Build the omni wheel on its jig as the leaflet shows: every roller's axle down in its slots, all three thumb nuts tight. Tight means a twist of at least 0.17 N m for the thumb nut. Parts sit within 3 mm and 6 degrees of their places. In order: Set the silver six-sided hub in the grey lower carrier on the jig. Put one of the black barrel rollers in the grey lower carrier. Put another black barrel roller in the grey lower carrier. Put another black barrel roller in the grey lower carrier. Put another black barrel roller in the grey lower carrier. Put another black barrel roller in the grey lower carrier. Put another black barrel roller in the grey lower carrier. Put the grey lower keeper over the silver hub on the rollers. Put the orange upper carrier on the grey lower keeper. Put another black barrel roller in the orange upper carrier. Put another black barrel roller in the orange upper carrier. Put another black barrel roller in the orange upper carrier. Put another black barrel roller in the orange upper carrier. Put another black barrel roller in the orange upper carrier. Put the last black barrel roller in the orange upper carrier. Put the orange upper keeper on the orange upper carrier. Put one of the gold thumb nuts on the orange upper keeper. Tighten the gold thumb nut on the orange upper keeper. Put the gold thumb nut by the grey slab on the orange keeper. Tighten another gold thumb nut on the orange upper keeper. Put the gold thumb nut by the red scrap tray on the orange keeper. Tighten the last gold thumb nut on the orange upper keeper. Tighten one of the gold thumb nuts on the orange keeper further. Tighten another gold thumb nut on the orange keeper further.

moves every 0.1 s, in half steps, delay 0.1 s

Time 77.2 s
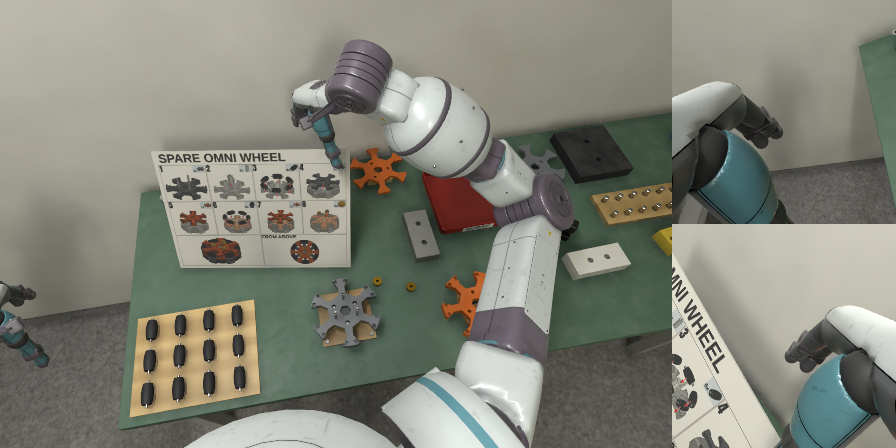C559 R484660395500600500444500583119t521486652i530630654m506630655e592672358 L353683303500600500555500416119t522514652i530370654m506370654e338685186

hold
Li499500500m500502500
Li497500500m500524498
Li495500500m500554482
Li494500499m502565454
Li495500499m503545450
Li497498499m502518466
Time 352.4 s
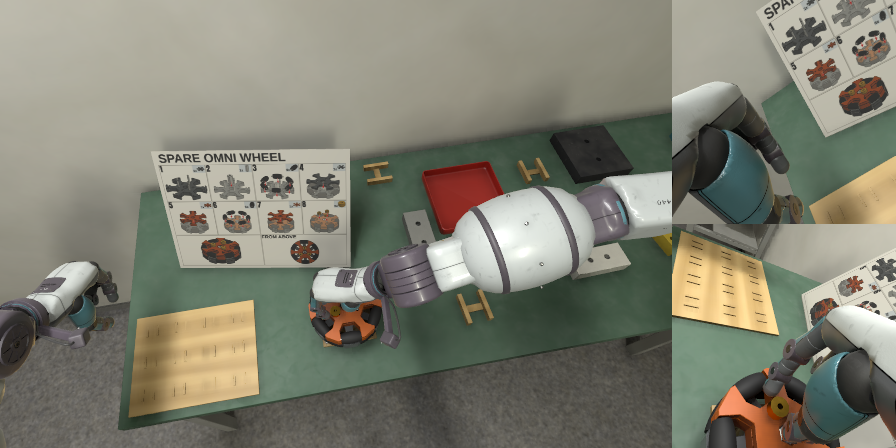C559 R495703318497600501406497534000t504545653i540572655m509555592e631618327 L391677310500600500513500401014t521466653i523418655m508446593e395628170

Rt508508499i495491498
Rt507503500i496494498
Rt507502500i496495498
Rt508502500i495496498
Rt509502499i494496498
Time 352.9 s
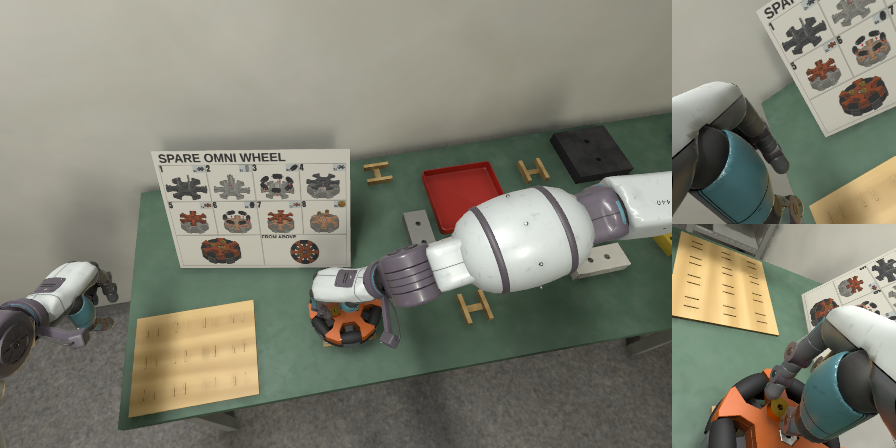C559 R494703318497600501406497534000t509547653i536572655m509555592e631618328 L391677310500600500513500401014t521466653i523418655m508446593e395628170

Rt509502499i493496498
Rt510503498i493495497
Rt510504498i494494497
Rt510506498i496493498
Ri498493498
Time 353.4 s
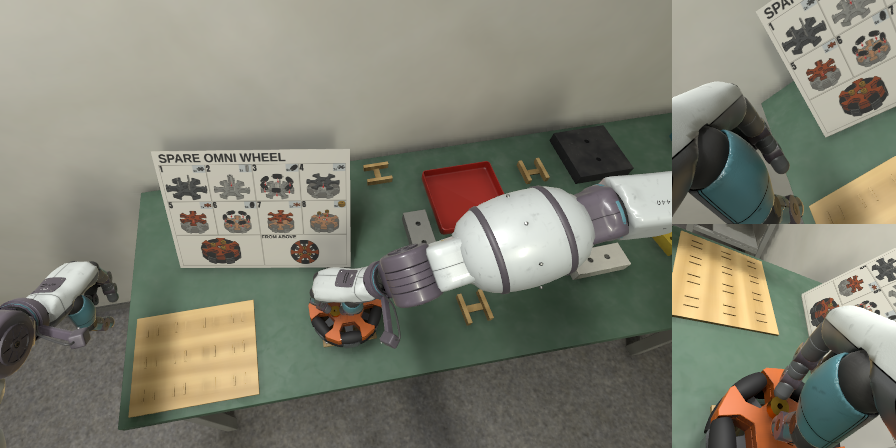C559 R495703318497600501406497534004t518541653i526576655m509555592e631618328 L391677310500600500513500401014t521466653i523418655m508446593e395628170

Rt503498500i498502500
Rt502495500i499505500
hold
Rt495497500i505502500
Rt487502500i511498500
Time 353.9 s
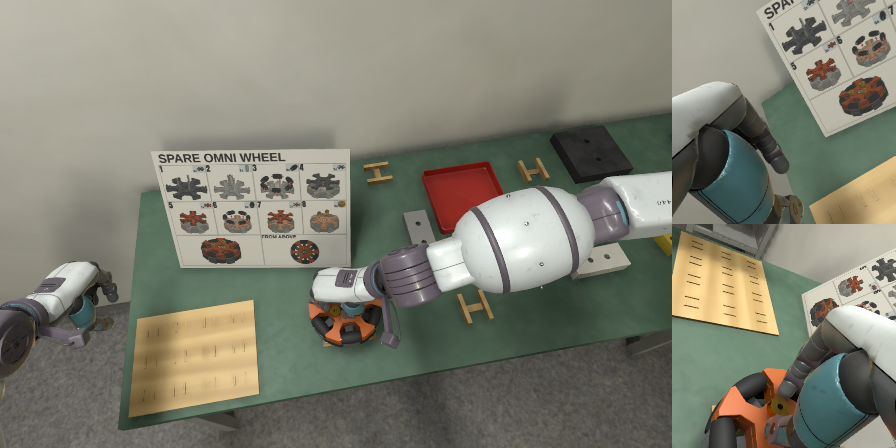C559 R495703318497600501406497534012t521536653i525581655m509555592e631618327 L391677310500600500513500401014t521466653i523418655m508446593e395628170

Rt483507500i514494500
Rt487509500i512492500
Rt496509499i505492499
Rt504509499i498491498
Rt507509499i494491498
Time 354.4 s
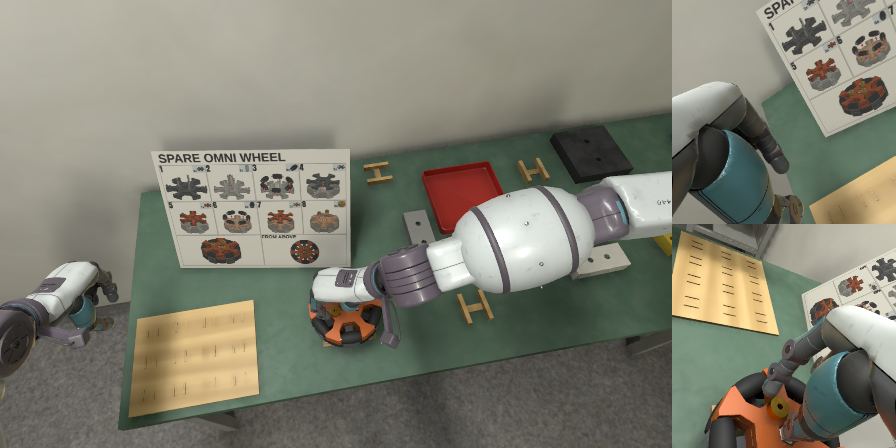C559 R495703318497600501406497534000t505546653i540572654m509555592e631618327 L391677310500600500513500401014t521466653i523418655m508446593e395628170

Rt507504500i495494499
Rt507503500i496495499
Rt507502500i496496498
Rt508502499i495496497
Rt510502499i494496498
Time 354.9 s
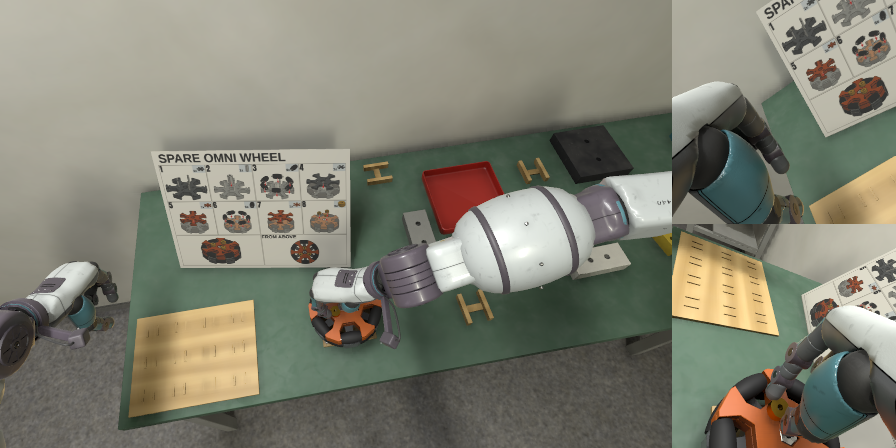C559 R494703318497600501406497534000t509547653i535572655m509555592e631618328 L391677310500600500513500401014t521466653i523418655m508446593e395628170

Rt511503499i494496498
Rt512504499i494495498
Rt511505498i494494498
Rt509506498
Rt505498500i498501500
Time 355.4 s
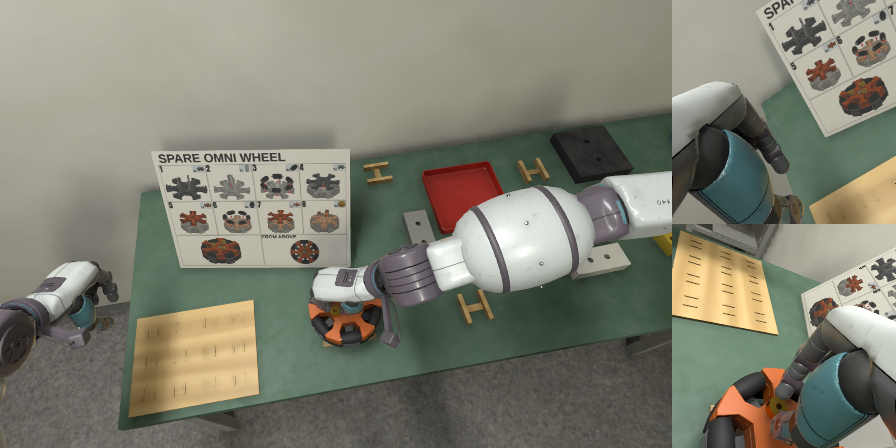C559 R495703318497600501406497534004t519541653i524577655m509555592e631618328 L391677310500600500513500401014t521466653i523418655m508446593e395628170

Rt503495500i499504500
Rt502494500i499505500
Rt497496500i502503500
Rt490500500i509500500
Rt485506500i514495500
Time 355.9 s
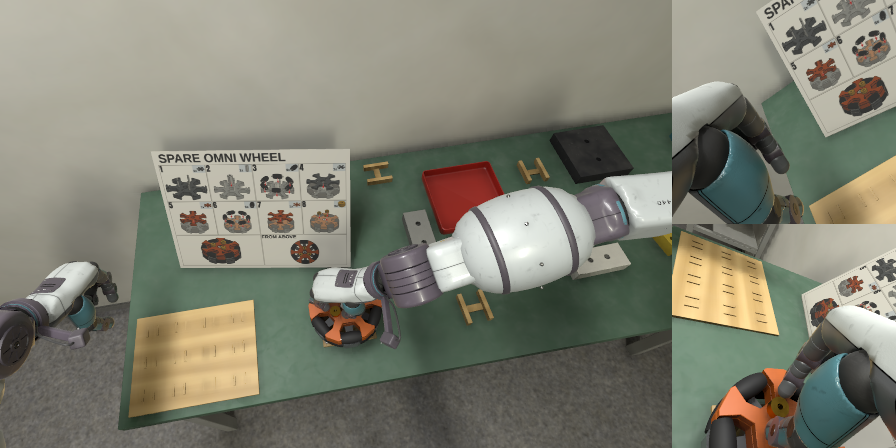C559 R495703318497600501406497534012t518535654i527581655m509555592e631618327 L391677310500600500513500401014t521466653i523418655m508446593e395628170

Rt485509500i514492500
Rt492509499i508492499
Rt500509499i500492498
Rt506509499i495491498
Rt508508499i495492498
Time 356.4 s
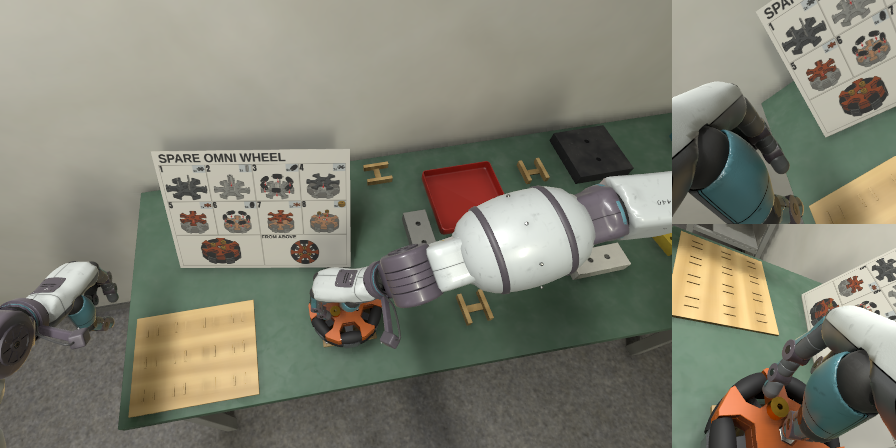C559 R495703318497600501406497534000t506547653i539571654m509555592e631618327 L391677310500600500513500401014t521466653i523418655m508446593e395628170

Rt507503500i496494499
Rt507502500i496495498
Rt508501500i495496498
Rt509502499i494496497
R500502500t510502499i494496498
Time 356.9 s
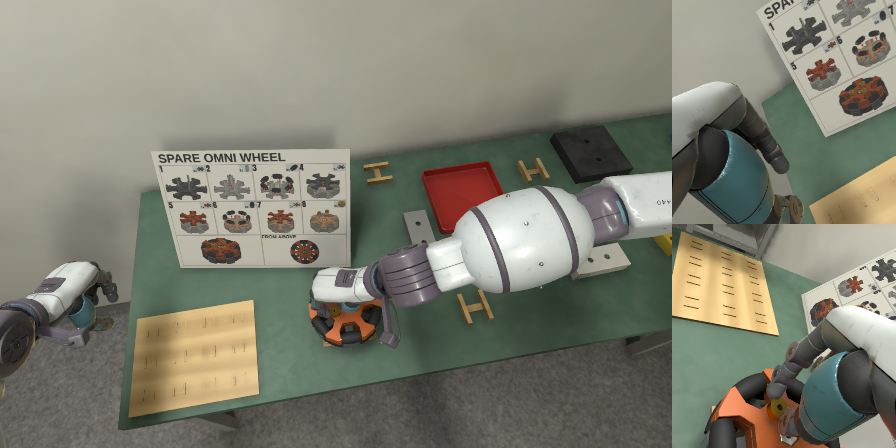C559 R494703318497600501406497534000t511545653i533574655m509555592e631618328 L391677310500600500513500401014t521466653i523418655m508446593e395628170

Rt510503498i493495497
Rt510505498i494494498
Rt510506498i496494498
hold
Rt504498500i499503500
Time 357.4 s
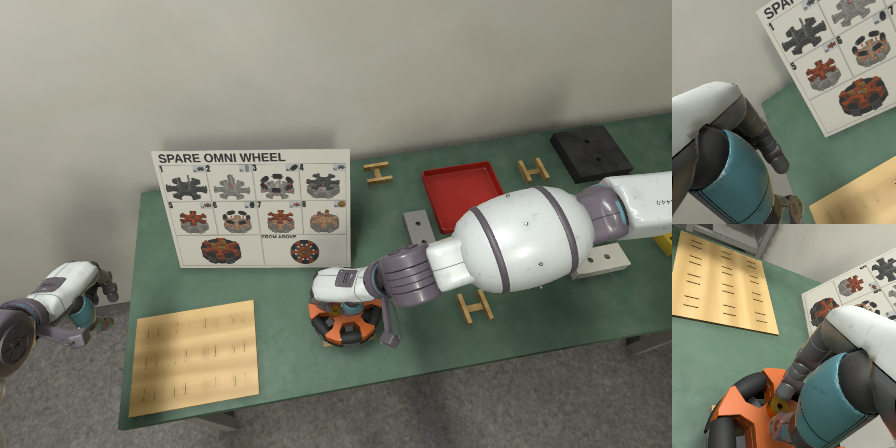C559 R495703318497600501406497534005t520541653i525576655m509555592e631619328 L391677310500600500513500401014t521466653i523418655m508446593e395628170

Rt502495500i499506500
Rt500495500
Rt493498500i505502500
Rt486503500i512497500
Rt484508500i515492500
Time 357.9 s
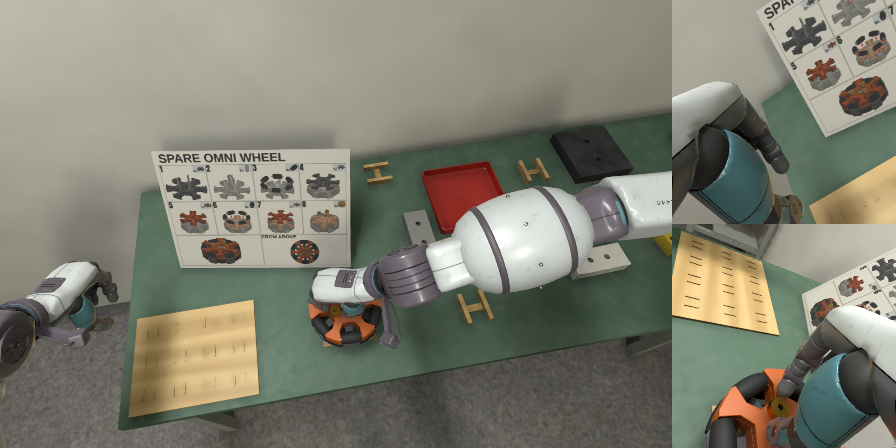C559 R494703318497600501406497534011t515536653i530581655m509555592e631618328 L391677310500600500513500401014t521466653i523418655m508446593e395628170

Rt489509500i511491500
Rt497509499i503492499
Rt505509499i497492498
Rt507509499i494491498
Rt507504500i496495499
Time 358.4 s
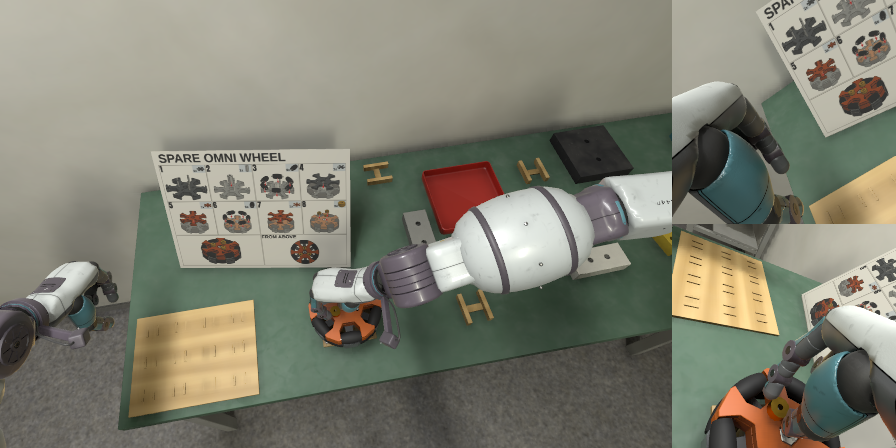C559 R494703318497600501406497534000t507548653i538570654m509555592e631618328 L391677310500600500513500401014t521466653i523418655m508446593e395628170

Ri496496499
Rt508502499i496496498
Rt509502499i495497498
Rt510502499i494497498
Rt511503499i493496498
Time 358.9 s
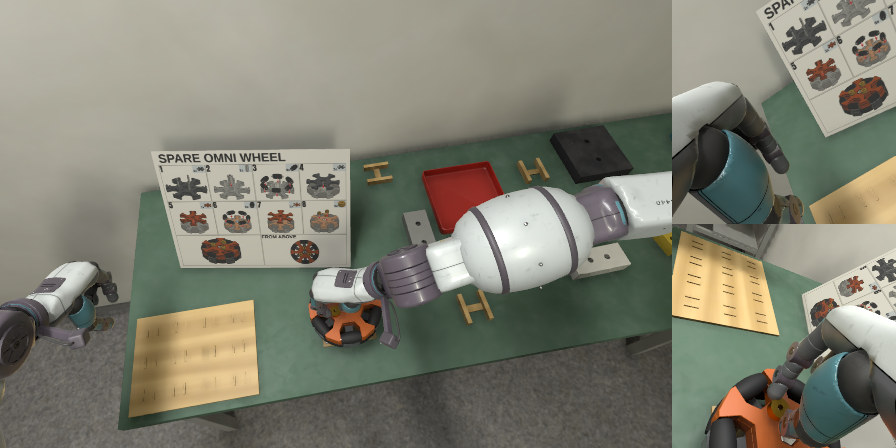C559 R494703318497600501406497534000t511544653i532574655m509555592e631619328 L391677310500600500513500401014t521466653i523418655m508446593e395628170

Rt512504499i494495498
Rt511506498i495494498
Rt510507498
Rt506506498i499494498
Rt505501499i500500499
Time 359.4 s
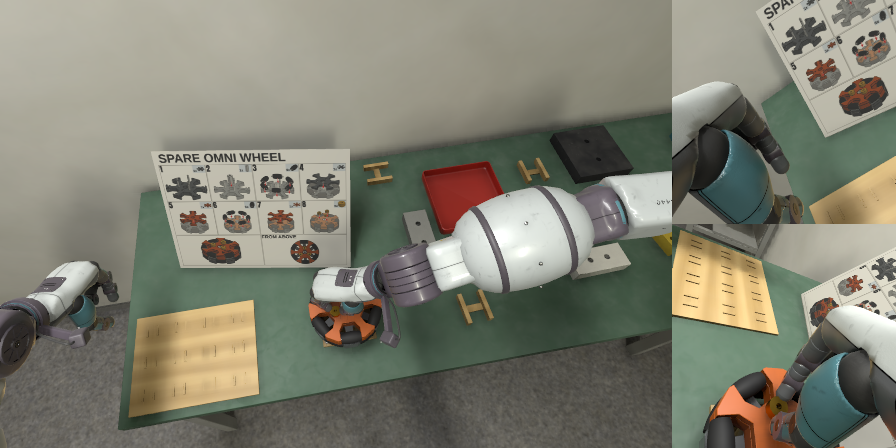C559 R495703318497600501406497534004t519541653i524576655m509555592e631619328 L391677310500600500513500401014t521466653i523418655m508446593e395628170

Rt504495500i499505500
Rt504494500i499506500
Rt501496500
Ri500502500
Rt499500500i501500500
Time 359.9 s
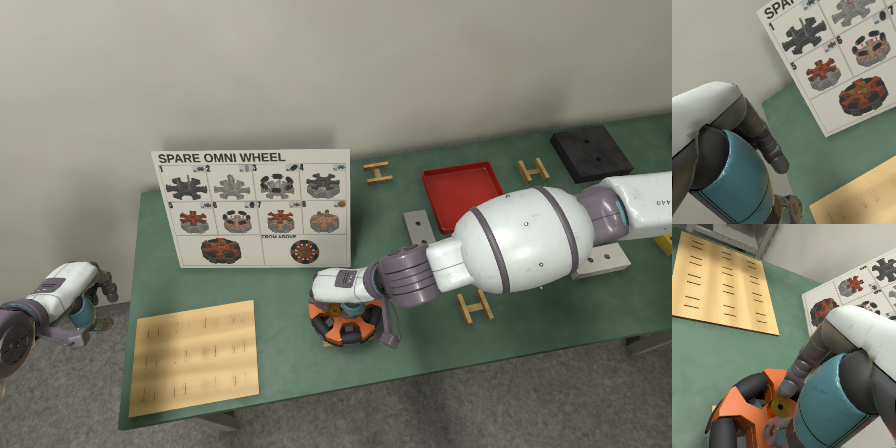C559 R494703318497600501406497534013t522535653i523582654m509555592e631618328 L391677310500600500513500401014t521466653i523418655m508446593e395628170

Rt499500500i501500500
Rt500499500i499500500
Ri499500500m499499501
hold
R502496501t500499500i500501500
R503478502500498500500
R510460504500492500500t500498500i500502500
R531462515501478498500e540466485
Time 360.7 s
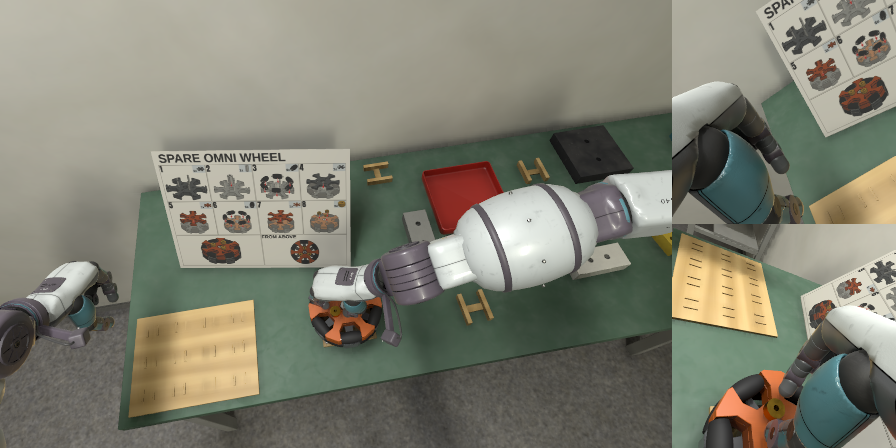C559 R495700318497600501406497533015t522534653i523583655m508555593e632618327 L391677310500600500513500401014t521466653i523418655m508446593e395628170

R556472528501466498500e562472480
R569482536500460500500e575498481
R575492539499458502500e583548488
R576500540500458500500e580586493
R583502544499454497500e578612492
